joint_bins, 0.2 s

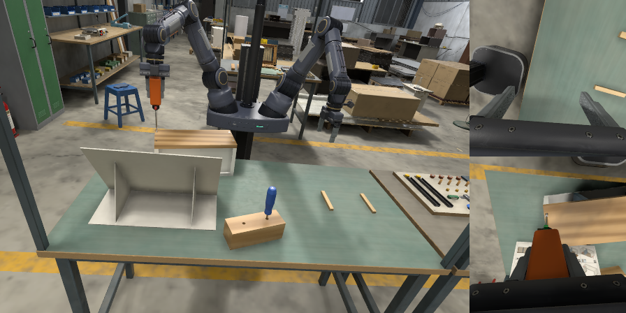R joints 39 11 20 87 -18 66 -27, 451 -431 326, 20 3 -98, -17 99 -1, 42. L joints -1 18 -18 108 -18 51 -84, 408 329 202, 0 0 -100, 98 19 0, 104. Torso joints 590. Base. Camera 1527 -183 682, -87 8 -49, 3 99 11

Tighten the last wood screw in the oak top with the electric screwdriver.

128 128 128 128 128 127 128 74 128 128 128 128 128 128 128 240 128 128 128 128
